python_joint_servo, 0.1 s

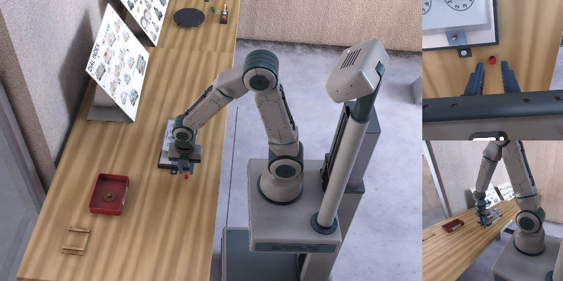R joints 6 12 -1 135 0 34 -92, 396 -39 45, -1 0 -100, -100 8 1, 26. Torso joints 486. Base. Camera 309 1080 1489, 0 -66 -75, -100 -2 2
arm.servo_j([0.096, 0.208, -0.018, 2.352, 0.004, 0.588, -1.610])
arm.gripper.move(0.026)
torso.move(0.486)
base.move(0.000, 0.000, 0.000)

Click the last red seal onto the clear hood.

arm.servo_j([0.099, 0.251, -0.016, 2.363, 0.006, 0.533, -1.612])
